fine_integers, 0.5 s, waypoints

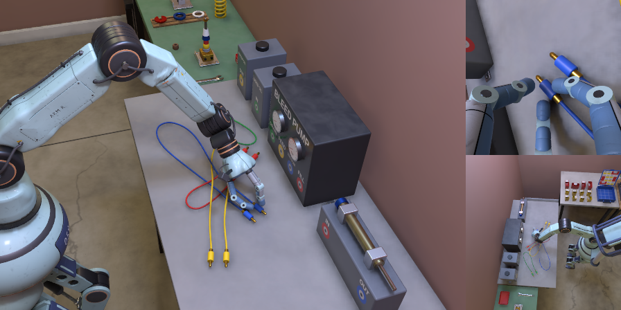R 591 -24 880, 38 -59 -71, -38 60 -70, 24, tips 0 -20 147, 18 10 147, -18 10 147. Base. Camera 363 -894 1931, 13 70 -70, 99 -17 1
59052,-2383,88032,-7584,26085,-10720,2440,0,-2009,14688,1753,1013,14667,-1755,1012,14668,0,0,0

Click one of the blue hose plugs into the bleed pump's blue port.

59107,-2410,87381,-7587,26066,-10719,2331,0,-2006,14692,1719,966,14715,-1719,965,14716,3,-3,1
